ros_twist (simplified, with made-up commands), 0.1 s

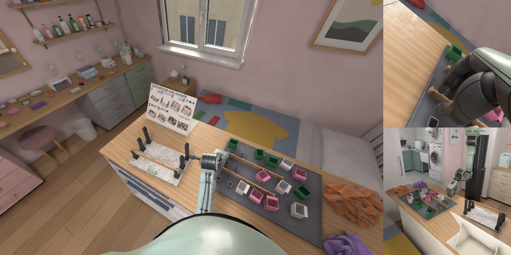R 557 53 132, 1 -4 -100, 98 -21 2, 16, tips 19 38 149, 31 74 150, 8 74 150, -13 48 80. Base. Camera 105 28 904, 64 24 -73, 35 -94 0

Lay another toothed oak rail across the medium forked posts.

twist: {linear: {x: 0.053, y: -0.207, z: -0.064}, angular: {x: 0.09, y: -0.03, z: -0.10}}
gripper: {position: 0.016}
thumb: {thumb_x: 0.000, thumb_y: 0.000, thumb_z: 0.000}
index: {index_x: 0.000, index_y: 0.000, index_z: 0.000}
middle: {middle_x: 0.000, middle_y: 0.000, middle_z: 0.000}
ring: {ring_x: 0.000, ring_y: 0.000, ring_z: 0.000}
cmd_vel: {linear: {x: 0.000, y: 0.000}, angular: {z: 0.00}}
